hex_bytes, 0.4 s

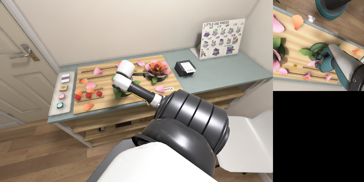R -49 557 519, -1 50 86, -12 86 -50, 0, tips 14 37 123, 17 49 124, 6 45 63, -10 43 56, -22 41 51. Base. Head -53 53. Camera 691, 0 80 60, 100 0 0

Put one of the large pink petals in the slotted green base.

92E9B88658717FC66FFFF800800800800800800800800800800800800800800800800800800800800
